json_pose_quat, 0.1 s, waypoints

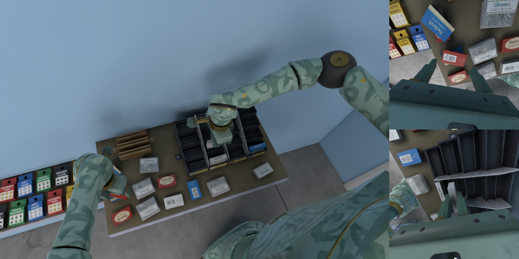R 452 1 114, -1 1 -100, 97 -24 -1, 13. L 487 365 70, 0 -1 -100, -68 -74 0, 80. Base. Camera 183 276 869, 40 -28 -87, -53 -85 3
{"right": {"position": [0.452, 0.001, 0.114], "rotation": [0.005, -0.788, -0.616, 0.000], "gripper": 0.013}, "left": {"position": [0.487, 0.365, 0.070], "rotation": [0.002, 0.932, -0.362, 0.002], "gripper": 0.080}, "base": [0.000, 0.000, 0.000]}

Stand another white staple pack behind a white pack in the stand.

{"right": {"position": [0.452, 0.001, 0.104], "gripper": 0.011}, "left": {"position": [0.487, 0.365, 0.060]}}
